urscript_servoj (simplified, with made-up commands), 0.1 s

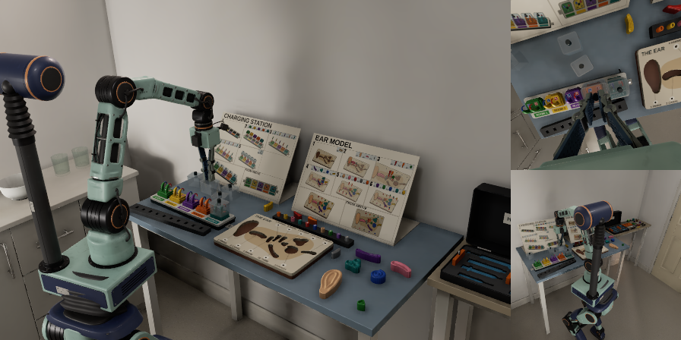R joints -1 15 -14 100 4 65 1, 480 -84 161, 1 0 -100, -27 -96 0, 13. Torso joints 289. Base. Camera -1003 -1048 935, 81 42 -40, 44 -90 -5
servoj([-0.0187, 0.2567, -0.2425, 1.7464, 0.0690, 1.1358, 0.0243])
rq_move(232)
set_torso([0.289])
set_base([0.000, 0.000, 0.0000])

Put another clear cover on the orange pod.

servoj([-0.0402, 0.2243, -0.2349, 1.8157, 0.0641, 1.1072, 0.0601])
rq_move(255)
